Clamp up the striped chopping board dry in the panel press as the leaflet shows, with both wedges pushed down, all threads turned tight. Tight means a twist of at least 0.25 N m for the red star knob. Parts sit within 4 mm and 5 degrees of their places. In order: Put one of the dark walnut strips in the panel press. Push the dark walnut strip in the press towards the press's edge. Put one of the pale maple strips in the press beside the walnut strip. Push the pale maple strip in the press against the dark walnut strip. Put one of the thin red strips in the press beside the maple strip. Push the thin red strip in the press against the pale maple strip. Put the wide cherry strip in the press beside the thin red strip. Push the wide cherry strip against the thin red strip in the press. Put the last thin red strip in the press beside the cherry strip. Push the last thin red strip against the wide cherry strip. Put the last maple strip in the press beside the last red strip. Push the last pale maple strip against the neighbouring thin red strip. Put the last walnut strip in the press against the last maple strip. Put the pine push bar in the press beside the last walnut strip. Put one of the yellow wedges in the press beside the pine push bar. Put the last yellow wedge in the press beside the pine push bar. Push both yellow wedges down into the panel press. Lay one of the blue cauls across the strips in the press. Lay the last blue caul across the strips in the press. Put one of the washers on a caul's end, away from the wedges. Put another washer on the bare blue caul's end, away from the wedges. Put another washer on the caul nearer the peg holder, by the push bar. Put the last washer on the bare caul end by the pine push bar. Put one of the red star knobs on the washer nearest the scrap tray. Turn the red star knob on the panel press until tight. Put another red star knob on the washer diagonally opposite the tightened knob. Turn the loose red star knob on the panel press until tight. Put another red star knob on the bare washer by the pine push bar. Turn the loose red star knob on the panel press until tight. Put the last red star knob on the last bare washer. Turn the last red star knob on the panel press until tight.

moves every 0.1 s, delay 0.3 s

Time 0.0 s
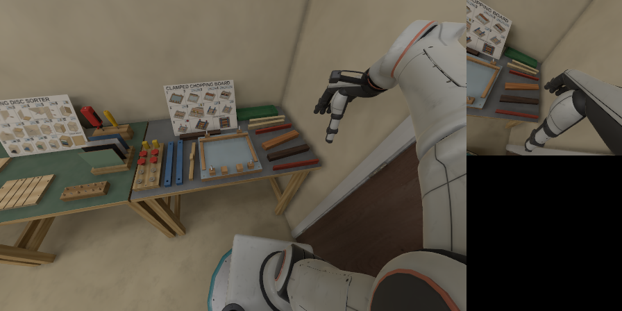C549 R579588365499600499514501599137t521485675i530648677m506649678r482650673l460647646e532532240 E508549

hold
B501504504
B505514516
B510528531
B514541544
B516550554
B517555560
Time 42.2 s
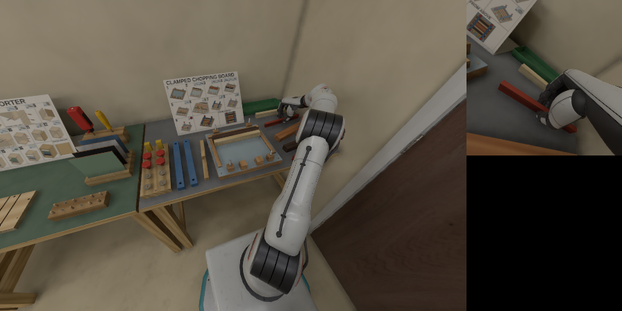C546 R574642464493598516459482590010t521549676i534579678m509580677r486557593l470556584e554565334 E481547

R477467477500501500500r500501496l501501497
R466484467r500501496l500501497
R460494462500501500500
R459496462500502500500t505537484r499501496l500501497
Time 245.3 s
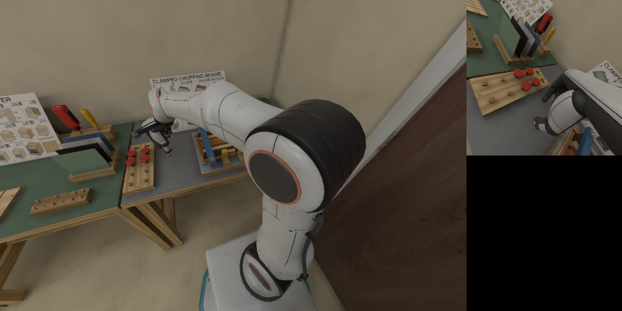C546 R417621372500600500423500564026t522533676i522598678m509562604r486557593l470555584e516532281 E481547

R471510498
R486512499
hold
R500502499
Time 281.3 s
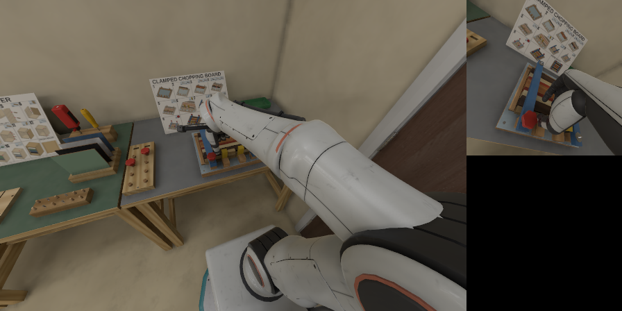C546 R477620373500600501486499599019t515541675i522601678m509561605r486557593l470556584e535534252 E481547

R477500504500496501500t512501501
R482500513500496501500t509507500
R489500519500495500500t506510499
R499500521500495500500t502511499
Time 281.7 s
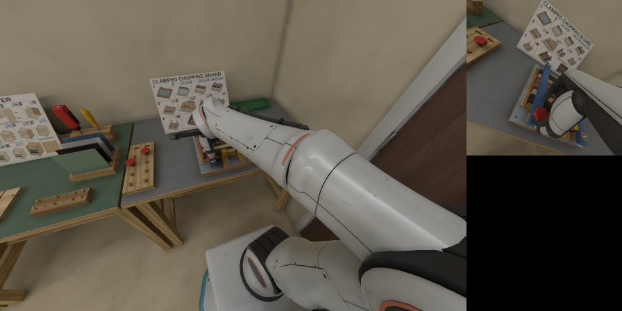C546 R471621368500600500479500598038t517522677i522601678m509561605r486557594l470556584e538534251 E481547

R510500521500496501500t499510499
R518499514501496501500t495508499
R524500504501495500500t492504499
R523501492501495500500t490499500
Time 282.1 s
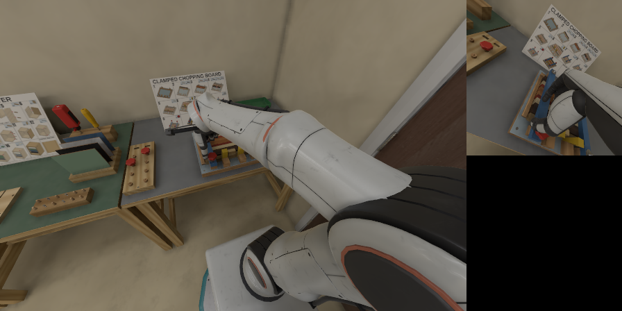C546 R466621374501600500472501596033t529528677i522601678m509561605r486557594l470556584e533532259 E481547

R517502482500495500500t491494501
R508502477500495500500t494490502
R499502476500495500500t499486502
R489502479499496500500t504485502
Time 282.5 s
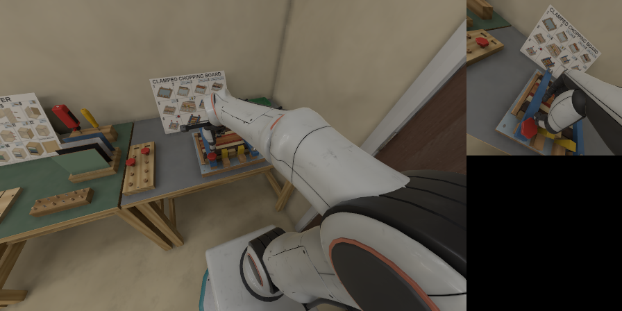C546 R474621377500600500466500594017t524543675i522601678m509562605r486557594l470556584e532533256 E481547

R481501484499496500500t510488502
R477501493499496500500t514495502
R477500502500496500500t513503501
R482501511500496501500t509508500
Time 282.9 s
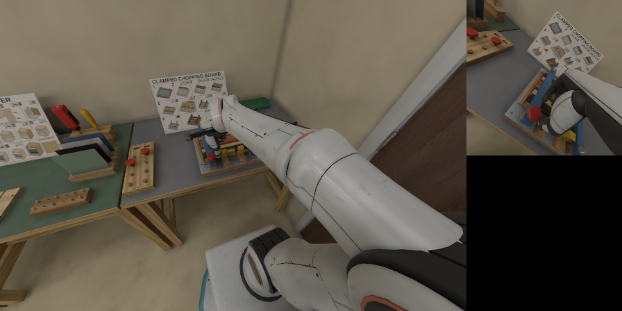C546 R475621370500600501460499591025t510535675i522601678m509561605r486557594l470556584e535535249 E481547

R488500518500496501500t505511499
R498500522500495501500t501512499
R508500521500495501500t497512499
R518500514501495501500t493508499
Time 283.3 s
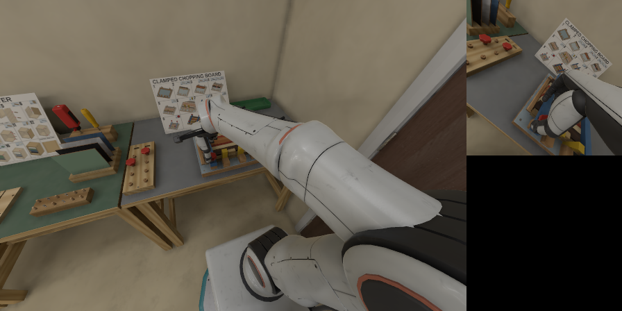C546 R465621369500600500453500588039t525522678i522601678m509562605r486557594l470556584e534533254 E481547

R524501504501495500500t491503500
R523501492501495500500t491497500
R518501483500496500500t493492501
R509502478500496500500t496488502
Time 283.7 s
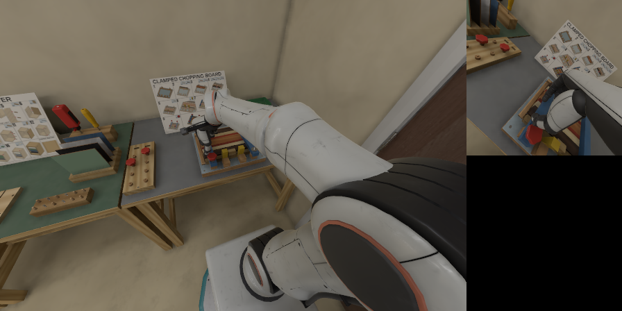C546 R466621376500600500448500586024t530537676i522601678m509562605r486557594l470556584e530532260 E481547

R499502476499495500500t500486503
R490502478499495500500t504486502
R483502482499496500500t511490502
R478501491499496500500t514498501
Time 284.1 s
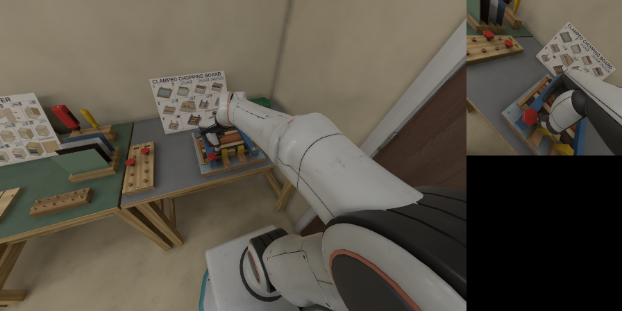C546 R474621372499600501442499582019t515541675i522601678m509562605r486557594l470556584e531533253 E481547

R477500500499496500500t513505500
R480500510500496500500t509510500
R486500517500496501500t504513499
R497500521500495501500t499514499
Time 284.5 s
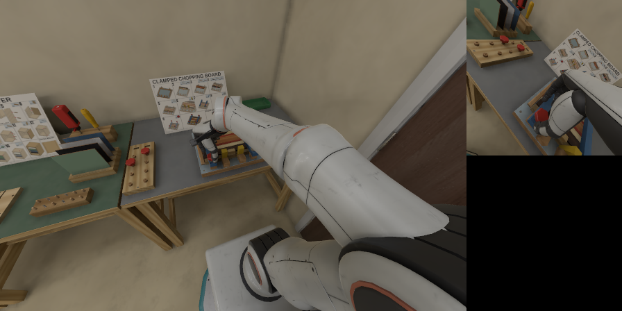C546 R468621366500600500436500577040t518520677i522601678m509562605r486557594l470556584e533534252 E481547

R508500522500495501500t495511499
R518500515501495501500t492506499
R524501505501495500500t490500500
R523501493501495500500t491495500
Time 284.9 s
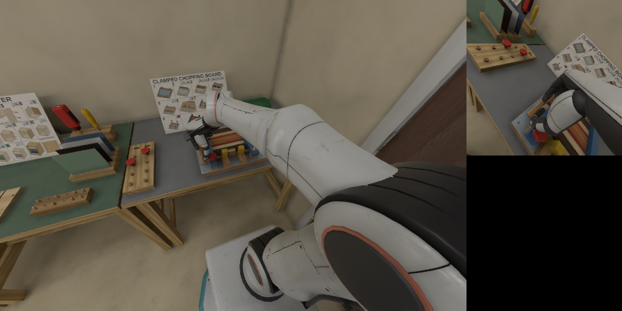C546 R462621371500600500432501573029t531532677i522601678m509562605r486557594l470556584e530532260 E481547

R518502484500495500500t493491501
R510502478499496500500t498488502
R501501476499496500500t502487502
R491501477499495500500t507489502
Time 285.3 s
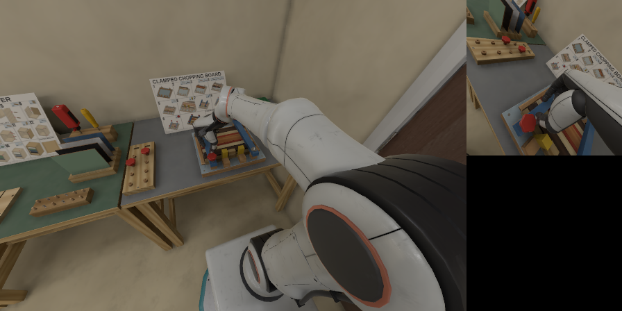C546 R470621375500600501427499568017t520544675i522601678m509562605r486557594l470556584e528532260 E481547

R484501480499495500500t511495501
R479500489499496500500t513502501
R476500498499496500500t511508500
R479500509500496500500t507512500
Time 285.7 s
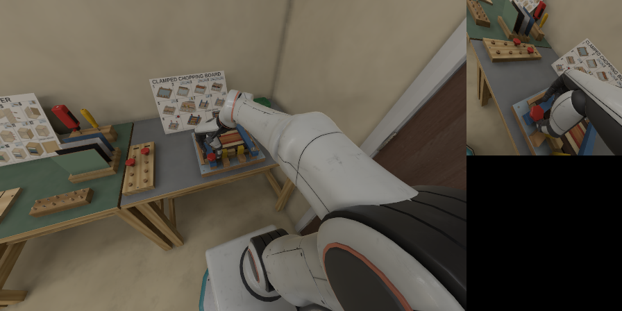C546 R471622367500600501422499562034t511526676i522601678m509562605r486557594l470556584e530533254 E481547

R485499518500496501500t503516499
R496500522500495501500t499513499
R507500523501495501500t493512498
R518500516501495501500t491504499
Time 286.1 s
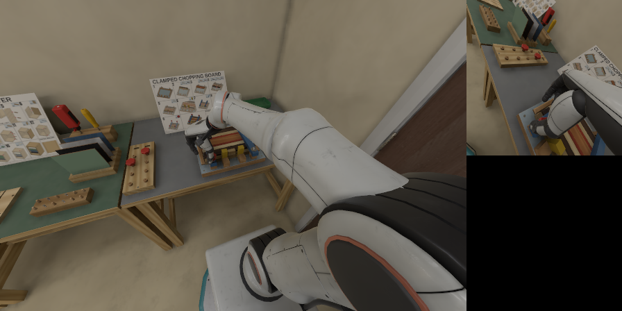C546 R462622365501600500418500558036t527524677i522601678m509562605r486557594l470556584e530532258 E481547

R524500506500495501500t491498500
R524500494500495500500t493493501
R520501485500496500500t496491501
R516501476500496500500t500488502
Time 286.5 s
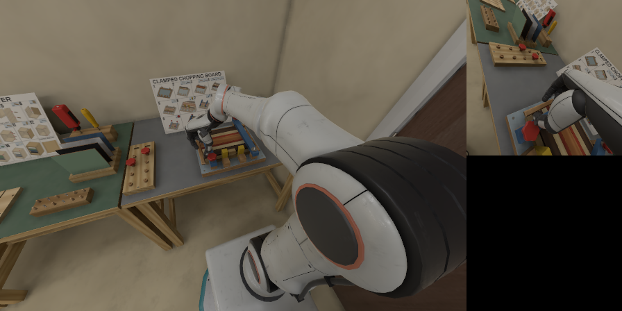C546 R464622374500600500415500552018t526542675i522601678m509562605r486557594l470556584e527531266 E481547

R512501471499496500500t503496502
R507500478t507505502i499494501
R503500490499501499500t505501500i500490500
Rt503499500i500488500
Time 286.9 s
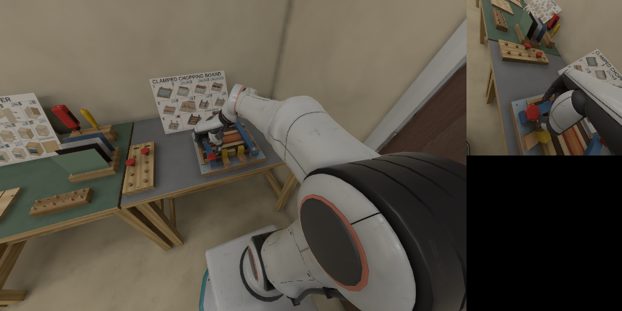C546 R472622369499600501411499546022t514538675i522601678m509562605r486557594l470556584e527532261 E481547

Rt503506499i501497499
Rt502521496i502487496m500500497r500500497l500500498
Rt503531492i504477492m500499495r500500496l501500496
R500499500500501500500m500500495r500500496
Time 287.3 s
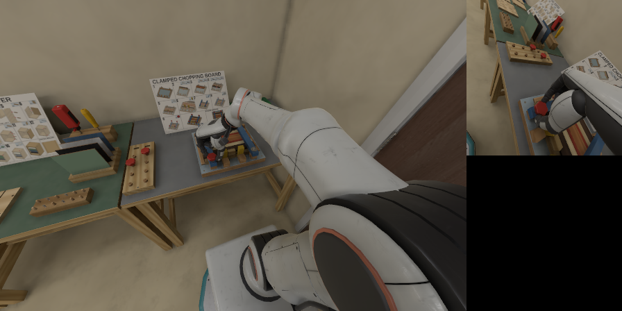C546 R474622364499600500411499545021t520536677i522594678m509562605r486557594l470556584e528532256 E481547

R500499500500509500500t503531490i504473490m500500495r500500496l501501496
R500499499500519500500t503535488i504470488m500500495r500500496l501501496
R500499499500524500500t505538486i505467487r500501496
R500499500501525500500t507540485i505465486m500500496r500501496l500501497
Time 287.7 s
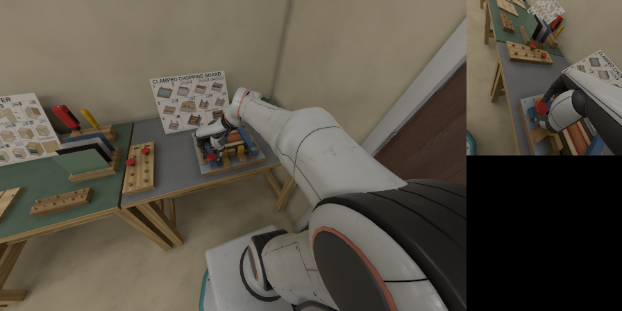C546 R474622364500600500411500546016t521540677i522592678m509561601r486557590l470556581e528532256 E481547

R500498500501524500500t510539486m500500496r500501496l500501497
R500498500501522500500t512538487i504467487m500500496r499501496l500501497
R500498500501521500500t512531490i505474491m500500496r499501496l500501497
R500498500501521500500t511524493i503481494m500501496r499501496l500501497
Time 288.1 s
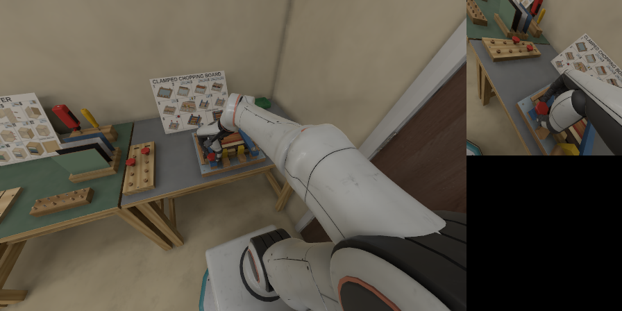C546 R474622364500600499430501572015t516541676i523592677m509561596r486558585l470557577e532534249 E481547

R500498500501521500500t512524493r500501497
R499498500500522500500t513528491i502477492m500502498r500502499l500501499
R499498500500523500500t514533489i504472490m500502499
R500498500500524500500t515537487i505468488r499503500
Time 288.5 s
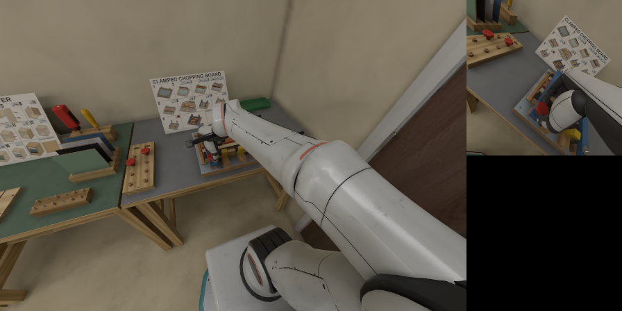C546 R474622364500600499453500588015t515541676i523592677m509562591r486558581l470558573e537536246 E481547

R500498500500526500500t516539485i505466486r499502500
R499498500500522499500
R499498500500515499500t518539486
R499498500500511500500t521538486i501466486
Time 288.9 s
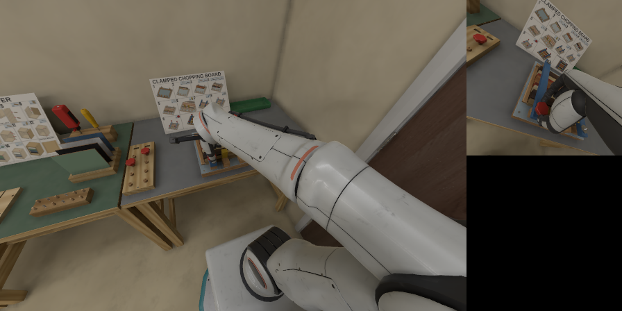C546 R474622364499600500488500599015t514541676i525592677m509564588r486560579l469560572e540536248 E481547

R500498500499510500500
R500498500499510499500t523539485
R500498500500510499500t524539485i501467487
R501500500500498500500
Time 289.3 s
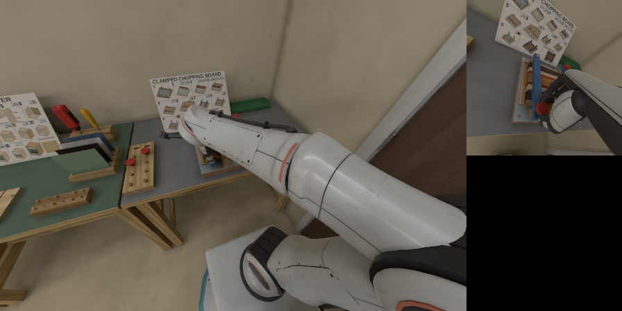C546 R474622364499600501511499599014t511542675i527591677m509564588r485561579l469560572e540534253 E481547

hold
Rt524540485i503468488
hold
hold
